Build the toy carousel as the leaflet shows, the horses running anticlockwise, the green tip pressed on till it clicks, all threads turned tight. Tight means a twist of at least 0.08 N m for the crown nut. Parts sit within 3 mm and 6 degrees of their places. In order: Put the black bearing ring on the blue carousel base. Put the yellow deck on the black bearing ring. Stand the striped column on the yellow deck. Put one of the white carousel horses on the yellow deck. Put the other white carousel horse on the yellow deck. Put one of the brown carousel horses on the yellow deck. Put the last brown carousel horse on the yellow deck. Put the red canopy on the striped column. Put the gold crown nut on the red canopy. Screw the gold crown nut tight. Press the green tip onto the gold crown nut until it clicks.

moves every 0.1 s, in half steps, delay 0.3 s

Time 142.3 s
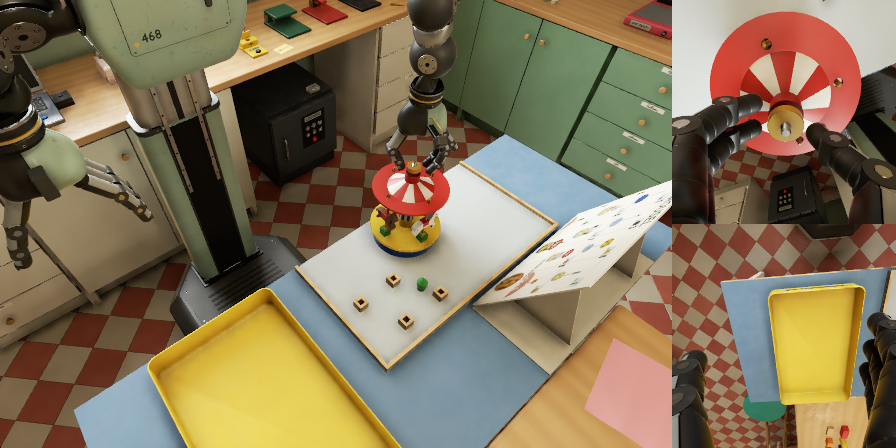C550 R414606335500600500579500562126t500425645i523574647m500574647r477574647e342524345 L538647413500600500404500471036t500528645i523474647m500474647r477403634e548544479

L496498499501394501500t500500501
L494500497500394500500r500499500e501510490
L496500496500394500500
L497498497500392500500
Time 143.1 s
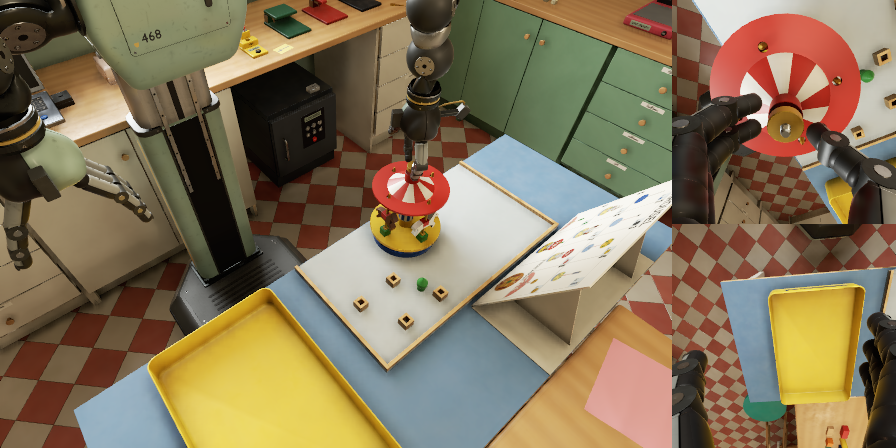C550 R414606335500600500579500562126t500425645i523574647m500574647r477574647e342524345 L537647411500600500530500405037t500528645i523474647m500473647r477397629e549549479

L501500499500392500500
L504500499500392500500e497492491
L504498501501394501500
L504496501500394500500e499502493
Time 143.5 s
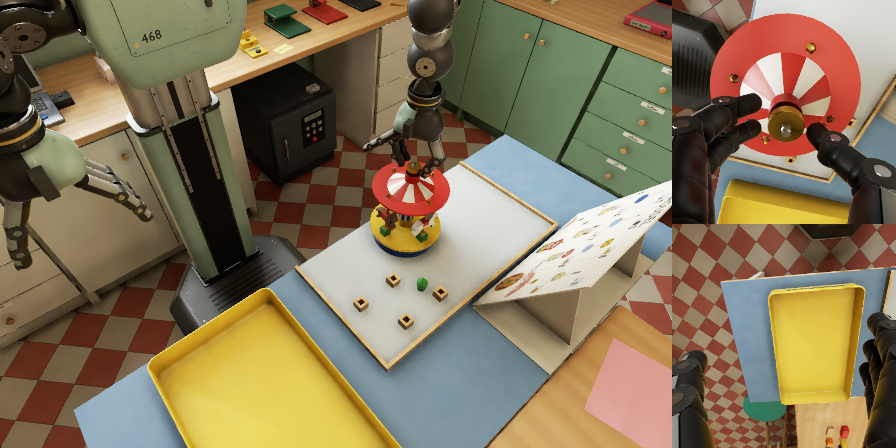C550 R414606335500600500579500562126t500425645i523574647m500574647r477574647e342524345 L537647410500600499590500456037t500528645i523474647m500473647r477398629e550552479

L503500503500392500500
L503498503500392500500e499496496
L503498506500392500500e497492494
L503498506500394500500
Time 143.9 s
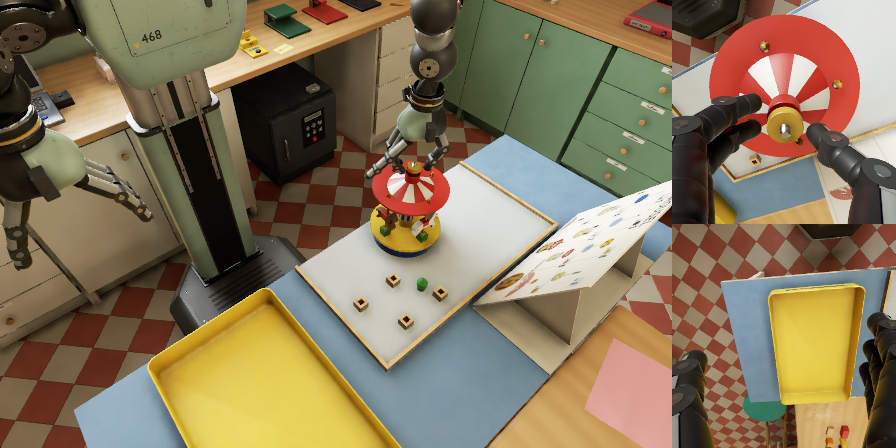C550 R414606335500600500579500562126t500425645i523574647m500574647r477574647e342524345 L539647410500600500594500534037t500528645i523474647m500473647r477398629e550551478

L501500507500394500500e501508501
L501498507500392500500
L500498506500394500500e499492499
L499500507500392500500
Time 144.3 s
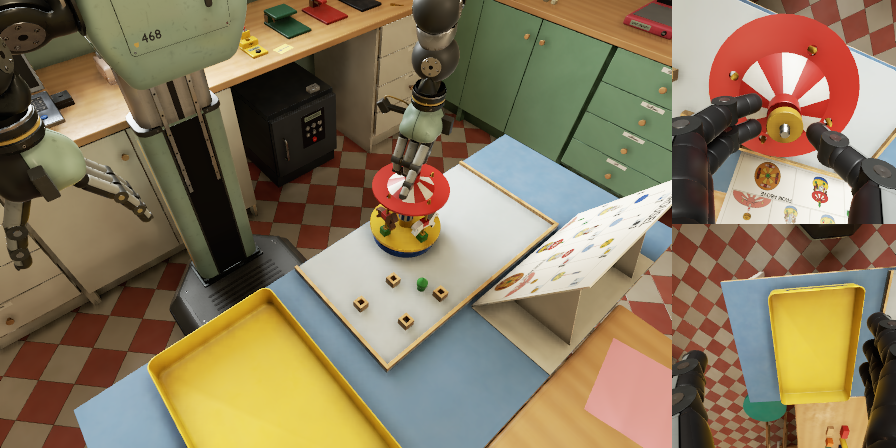C550 R414606335500600500579500562126t500425645i523574647m500574647r477574647e342524345 L539647411500600500539500592037t500528645i523474647m500473647r477398629e550551479

L497498506500396500500e500502500
L497500506500410500500
L499496504500430500500
L499498504500462500500
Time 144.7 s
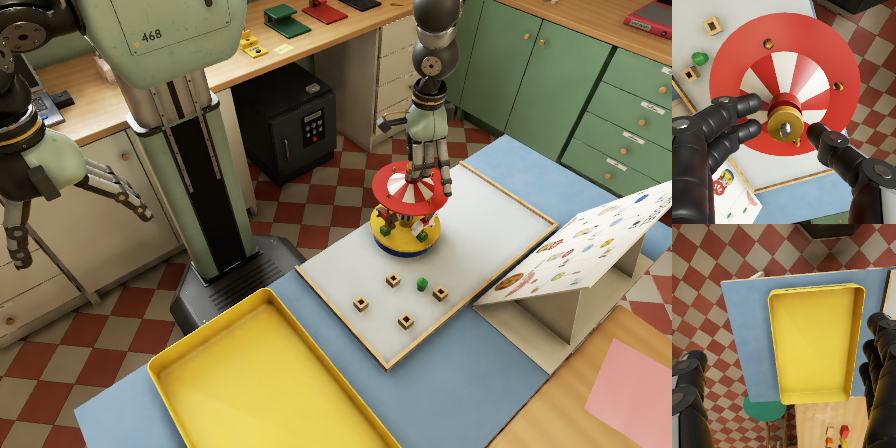C550 R414606335500600500579500562126t500425645i523574647m500574647r477574647e342524345 L540647412500600500461500592037t500528645i523474647m500473647r477398629e550551480

L497500503500486500500
hold
L499498501
Lt500497500i500502500m500502500
